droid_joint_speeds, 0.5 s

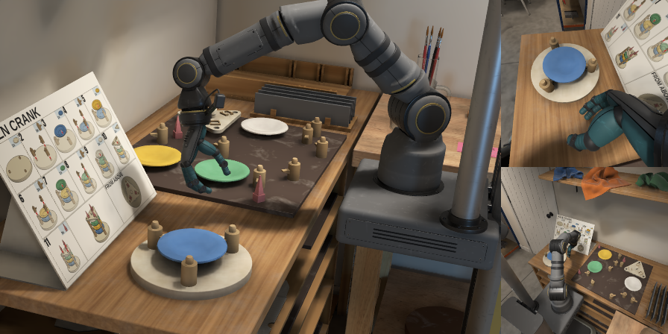R joints -31 37 -16 85 29 69 -31, 425 197 968, -66 -15 -74, 53 61 -59, 39, tips 13 13 105, 18 65 106, 4 65 106. Torso joints 589. Base. Camera -5 1542 1589, 24 -89 -39, -96 -28 6

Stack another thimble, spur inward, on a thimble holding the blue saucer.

[0.19, 0.01, 0.18, -0.04, -0.14, 0.21, -0.87, 0.52, 0.000, 0.000, 0.000, 0.000, 0.000, 0.000, 0.000, 0.000, 0.000, 0.000, 0.000, 0.000, 0.000]
